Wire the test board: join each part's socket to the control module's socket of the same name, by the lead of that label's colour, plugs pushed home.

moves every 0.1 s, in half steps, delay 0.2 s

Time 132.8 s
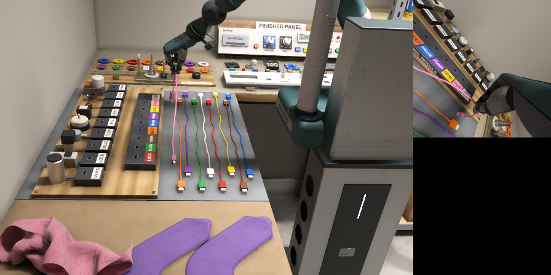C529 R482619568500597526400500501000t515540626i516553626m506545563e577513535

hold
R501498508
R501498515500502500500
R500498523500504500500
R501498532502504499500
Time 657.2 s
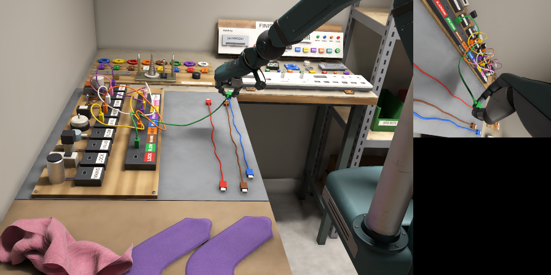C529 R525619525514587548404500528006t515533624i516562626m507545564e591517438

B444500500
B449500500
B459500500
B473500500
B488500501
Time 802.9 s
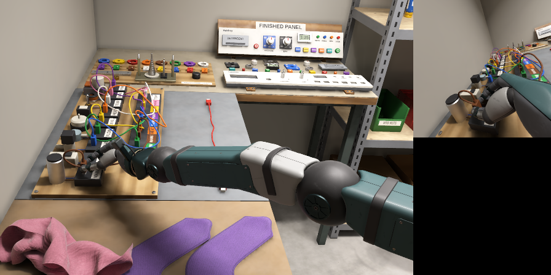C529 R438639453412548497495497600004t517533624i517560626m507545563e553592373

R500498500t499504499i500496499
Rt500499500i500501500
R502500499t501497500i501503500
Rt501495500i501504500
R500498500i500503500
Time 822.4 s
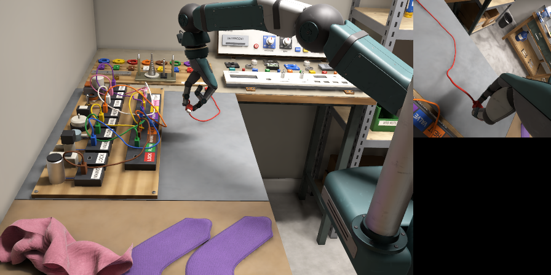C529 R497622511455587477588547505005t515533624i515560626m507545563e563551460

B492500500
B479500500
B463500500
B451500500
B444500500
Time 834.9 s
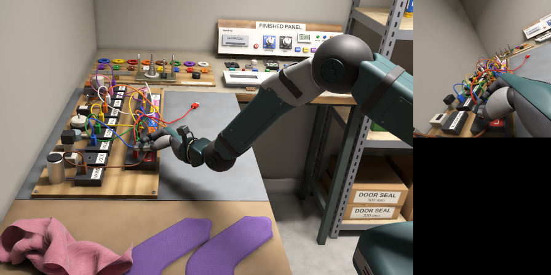C529 R465637474406533497496498600000t519538624i517554625m507544568e561555413

R497524499t496504499i499496499
R497518499t496505499i500495499
R497510499i500495498
R497502499t497504499i500496499
R497498499i500497499m500500501
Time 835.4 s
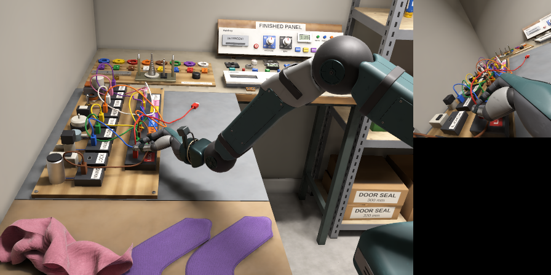C529 R465637474406533497496498600000t519537624i517554625m507544566e561555413

Rt497503499i500497499m500500502
R500500500t498502499i500497499m500500503
Ri500498499
Rt498501500m500499503
hold
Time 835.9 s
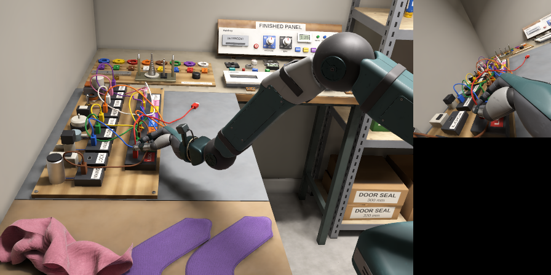C529 R465636473406534497496499600000t517537624i516555625m507544569e561553413

Rt498500500i500499500m500500502
Rt499496500i500504500m500500502
R500500500t498492500i499509500m500500502
Rt499491500i499510500m500500502
Rt499492500i499508500m500500502
R500496500t499497500
Rt500499500i500501500
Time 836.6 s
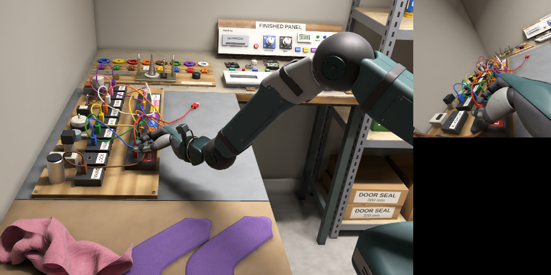C529 R465636473406534497496499600007t516531624i516563625m507543572e561553413

hold
R500498500
hold
hold
hold
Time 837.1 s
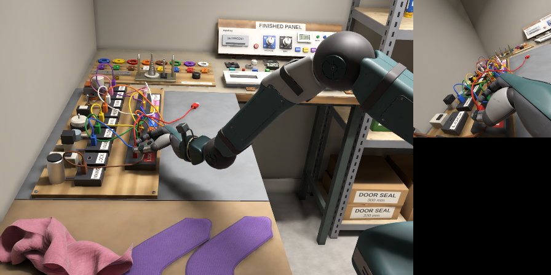C529 R465636473406534497496499600012t515527624i515566625m507543574e562553413

R507496502t500499500i500501500
R515490501500502500500
R528482500
R540474498500504500500
R554452495500504500500
R566426493500506500500
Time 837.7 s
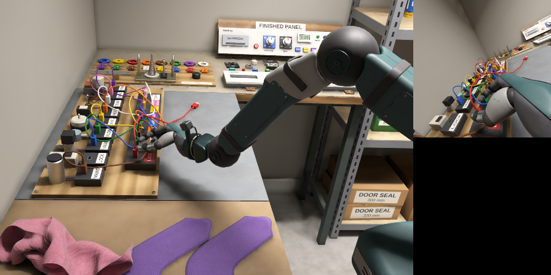C529 R470633474406534498498499600013t515527624i515567625m507543574e565548412

R572402488503506497500
R572394493507504489500
R556416520521498469500
R538450552532492448500
R521478573536486436500
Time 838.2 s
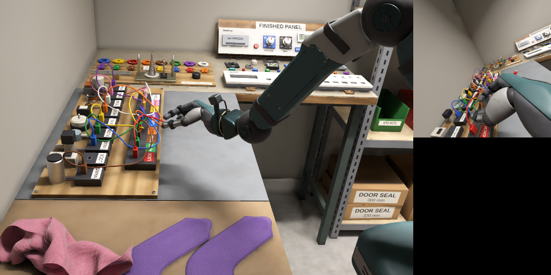C529 R486613472407537503502496600013t515527624i515567625m507543574e577529406

R514492580537480433500
R513498581537476433500
R511500583535472434500
R511502583532470435500
R511504583529466434500
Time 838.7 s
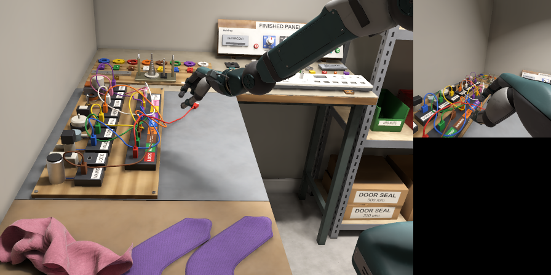C529 R494608493444582512473468591013t515527624i515567625m507543574e583527410

R513504582527462435500
R513506581526458437500
R513506581525456440500
R512506579524454442500
R510506567518458451500
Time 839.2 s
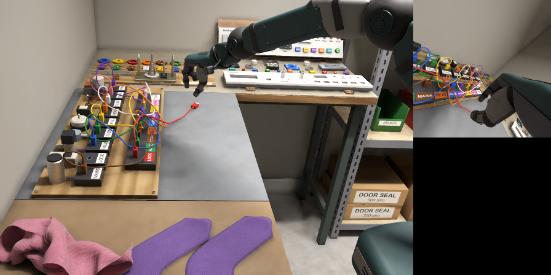C529 R498610513489597523432475569013t515527624i515567625m507543574e580538419

R509504552512468464500
R507500530508482480500
hold
hold
hold
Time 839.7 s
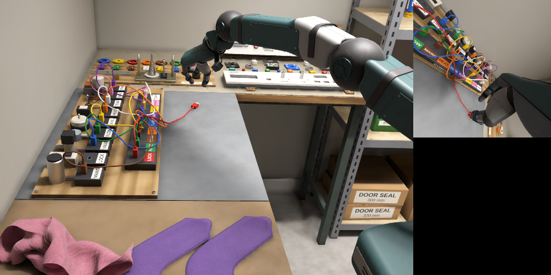C529 R501612529517591538408500540013t515527624i515567625m507543574e575560430

hold
hold
hold
B504500500
B515500500
B530500499
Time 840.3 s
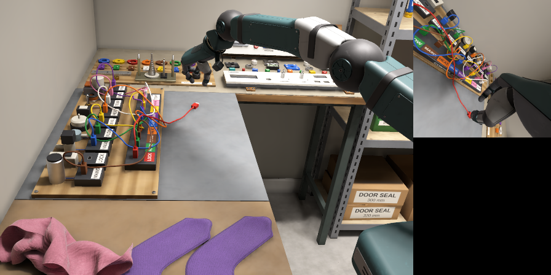C529 R501611529516591538408500540013t515527624i515567625m507543574e575560431

B544500499
B553500498
B557500498
B556500498
B550500499
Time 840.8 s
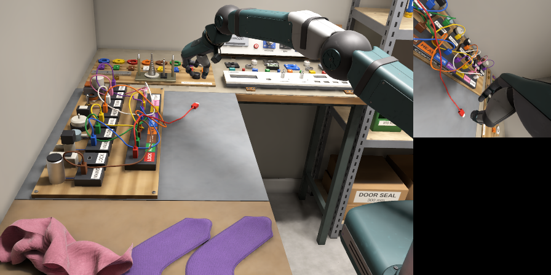C529 R501611547517591538409500540013t515527624i515567625m507543574e574560448

B539500499
B525500499
hold
hold
hold
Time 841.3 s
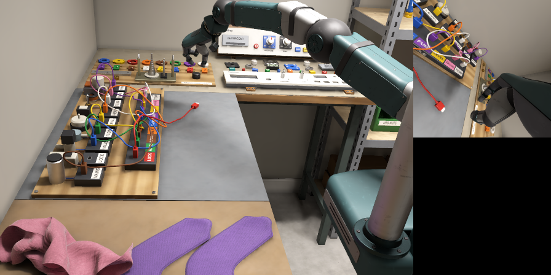C529 R500611572517591538409500541013t515527624i515567625m507543574e573560472

hold
hold
hold
hold
hold
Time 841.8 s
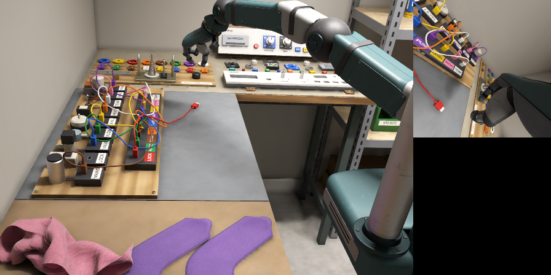C529 R500611571517591538409500541013t515527624i515567625m507543574e573560472

R500508500
R500550500
R500596500
R498620501
R498612501
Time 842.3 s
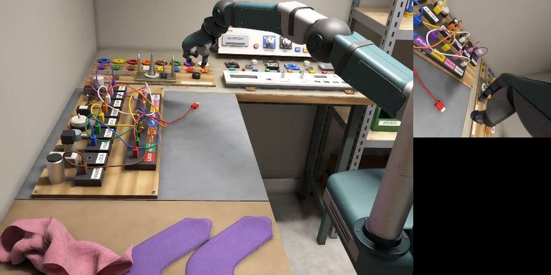C529 R500618571517591538409500541013t515527624i515567625m507543574e572562472

R500568500
R500524500500500500500
hold
hold
R499510496
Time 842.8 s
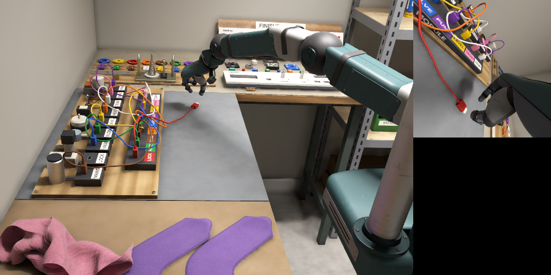C529 R500637571517591538409500541013t515527624i515567625m507543574e571569474

R499522492
R499532492
R497536492
R498534494
R499526496500500500500
